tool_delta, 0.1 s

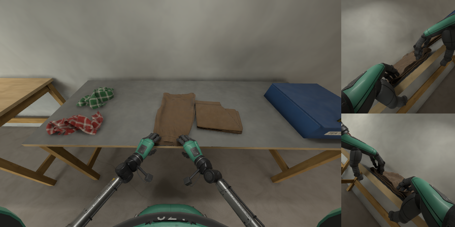R 59 585 318, -33 76 56, -32 -64 69, 65, tips 15 8 124, 21 88 125, 4 89 125, -13 87 122, -27 85 110. L -80 587 331, 33 76 55, -32 64 -69, 61, tips 16 -12 125, 21 -88 125, 4 -89 125, -13 -87 122, -27 -83 111. Base. Head 0 42. Camera 577, 0 71 71, 100 0 0

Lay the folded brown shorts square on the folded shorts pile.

R502499497500500500488t500502500i500495500m500495500r500496500l499501499 L503503498499500500496t499502500i500503500m500502500r500502500l499495499 B500500500 E499500
